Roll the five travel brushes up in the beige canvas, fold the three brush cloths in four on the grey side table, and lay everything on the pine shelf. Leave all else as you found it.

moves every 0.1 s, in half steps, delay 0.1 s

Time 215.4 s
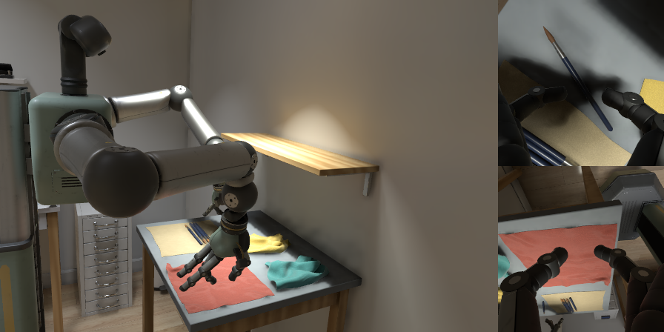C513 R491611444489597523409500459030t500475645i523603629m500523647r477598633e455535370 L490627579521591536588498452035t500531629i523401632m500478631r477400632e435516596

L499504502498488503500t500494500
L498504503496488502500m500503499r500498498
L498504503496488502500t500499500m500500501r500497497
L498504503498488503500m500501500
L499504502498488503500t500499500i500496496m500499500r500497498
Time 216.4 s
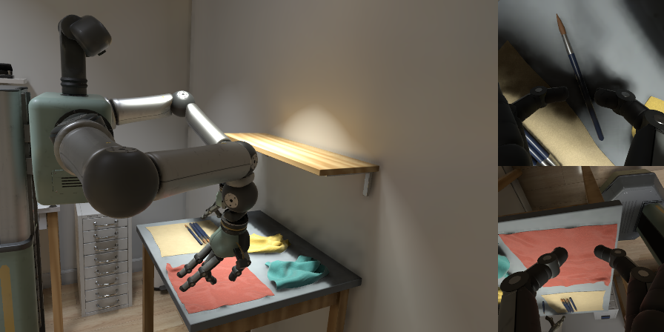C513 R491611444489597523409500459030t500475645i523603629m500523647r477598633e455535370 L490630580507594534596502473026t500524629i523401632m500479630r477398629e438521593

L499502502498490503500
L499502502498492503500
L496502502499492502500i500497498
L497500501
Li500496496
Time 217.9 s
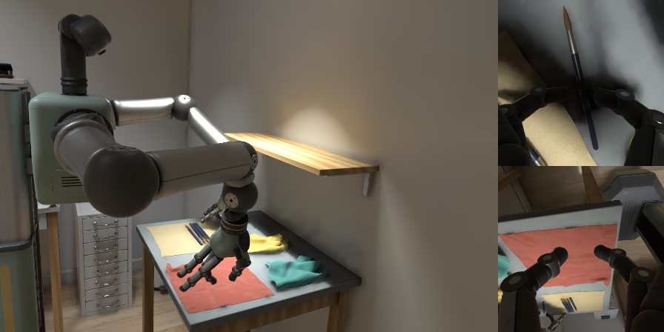C513 R491611444489597523409500459030t500475645i523603629m500523647r477598633e455534370 L490634581501595533599504484026t500523629i523398629m500479631r477397629e439524591

L497510501500498500500
L499510502
L498508503
L497508501
L497510501
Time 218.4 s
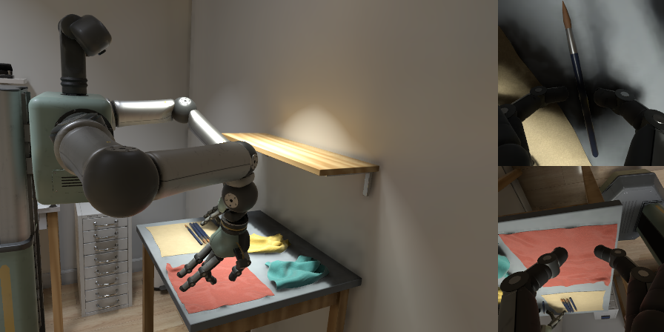C513 R491611444489597523409500459030t500475645i523603629m500523647r477598633e455534370 L490636581501595533599504486026t500523629i523398629m500479631r477397629e440526591

L497510501
L497508501
L499508502
L497510501
L497498501
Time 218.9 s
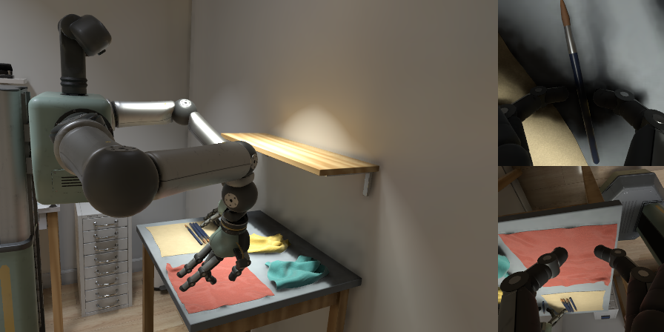C513 R491611444489597523409500459030t500475645i523603629m500523647r477598633e455534370 L491639581500595533599504486025t500522628i523398629m500479631r477396628e440528591

Lr500502502
Lr500502502
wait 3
Lt500498500m500502500r500501501
Lt500495500m500505500
hold
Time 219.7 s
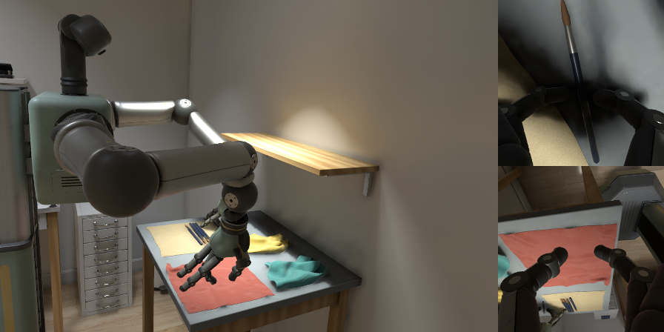C513 R491611444489597523409500459030t500475645i523603629m500523647r477598633e455534370 L490638581500595532599505486024t500522629i523398629m500480631r477397628e440528591

Lm500505500
Lt500497500m500505500
Lt500497500m500505500
Lt500497500m500505500
Lt500496500m500505500
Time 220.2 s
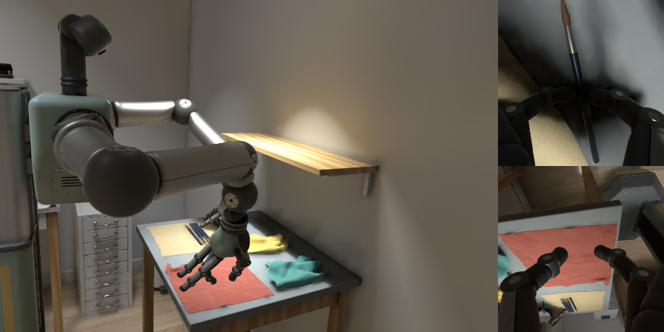C513 R491611444489597523409500459030t500475645i523603629m500523647r477598633e455534370 L490638581500595532599505486012t500517629i523398629m500487631r477397628e440528591

Lt500496500m500505500
Lt500496500m500505500
Lt500500499m500501499
Lt500498498i500502502m500505497r500502502
Lt500496497i500506505m500508495r500506505
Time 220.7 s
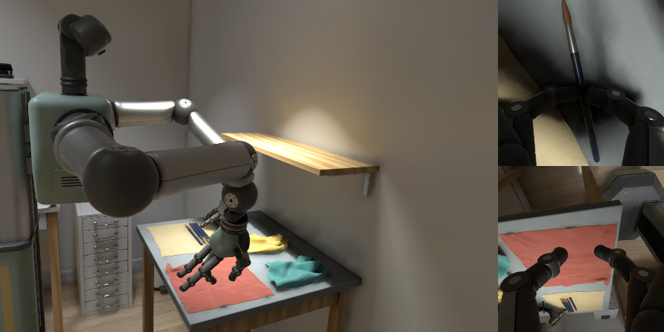C513 R491611444489597523409500459030t500475645i523603629m500523647r477598633e455534370 L490638580500595532599505486006t500514629i523398629m500491631r477397629e440528591

L497502501t500496498r500507506
Li500506505r500507506
Li500506505m500506497
Li500507505
L499500502i500507505
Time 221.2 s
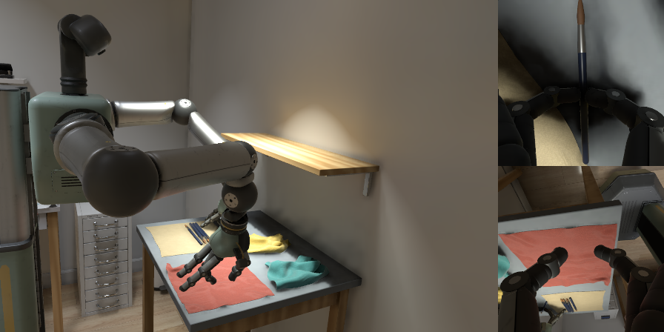C513 R491611444489597523409500459030t500475645i523603629m500523647r477598633e455534370 L490638581500595532599505486004t500514628i523404635m500492630r477398630e440528590

Li500507504
L497502501i500507504m500506497r500506505
L497502501i500507504
Li500507504m500506497
hold
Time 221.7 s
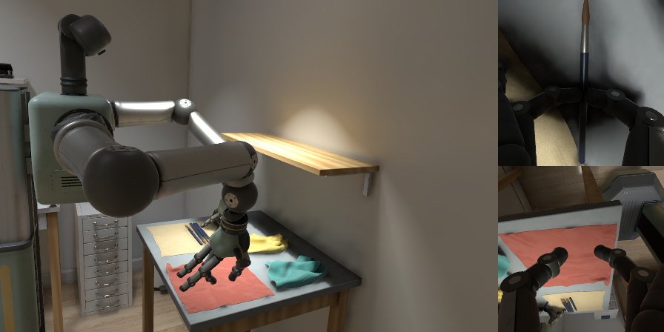C513 R491611444489597523409500459030t500475645i523603629m500523647r477598633e455534370 L490638581500595532599505486003t500514629i523416642m500493630r477399630e440528590

hold
L499500502
hold
hold
L497502501
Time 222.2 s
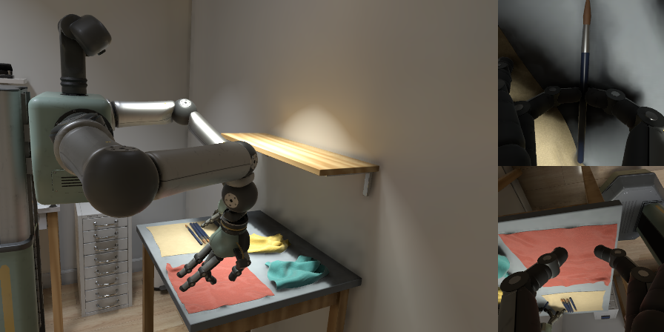C513 R491611444489597523409500459030t500475645i523603629m500523647r477598633e455534370 L490638581500595532599505486003t500514629i523419644m500493630r477399631e440528590

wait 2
L497496501
L496492499
L496486499t500496498i500501500m500506497r500506505
L494482498r500506505
L489482498i500501500r500506505
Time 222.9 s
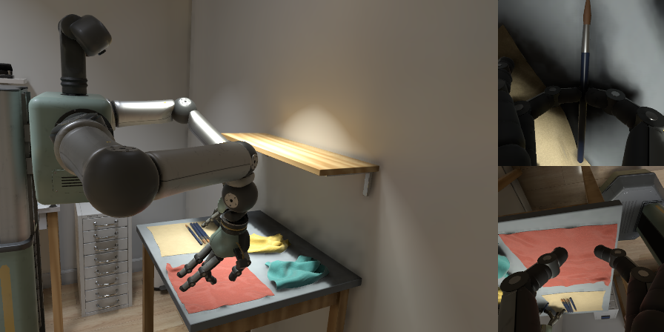C513 R491611444489597523409500459030t500475645i523603629m500523647r477598633e455534370 L490636580500595532599505485003t500514629i523420645m500493630r477404635e440527591

L488484497i500502501r500507505
L486484496
L488484497
L486484496500498500500
L486486496
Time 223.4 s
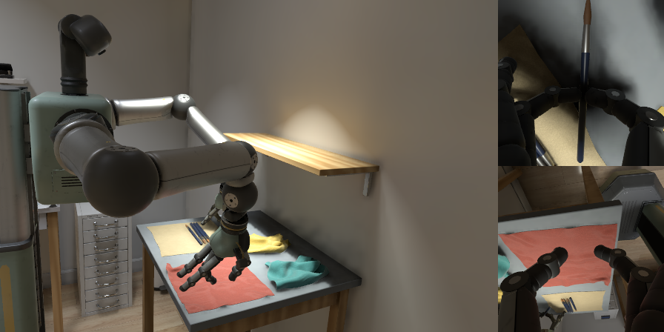C513 R491611444489597523409500459030t500475645i523603629m500523647r477598633e455534370 L487632579501595533599504486003t500514629i523422645m500493630r477411640e438524593

L486488496
L489488498
L492490497
L494492498
hold
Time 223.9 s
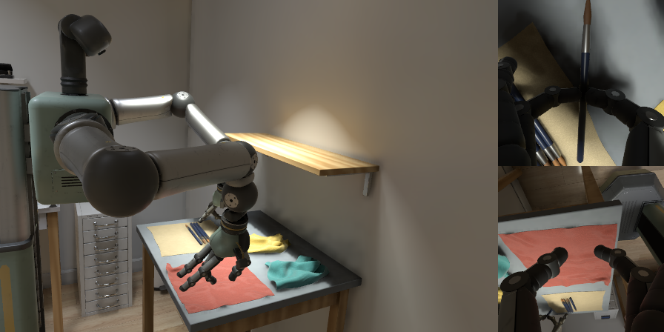C513 R491611444489597523409500459030t500475645i523603629m500523647r477598633e455534370 L485629578500595533599504486003t500514629i523422645m500493630r477411640e438521594

hold
hold
L490496493501496498500e503494492
L483492489501490498500e504486486
L477490485504484498500e507480478
L473488482504480498500e507488483
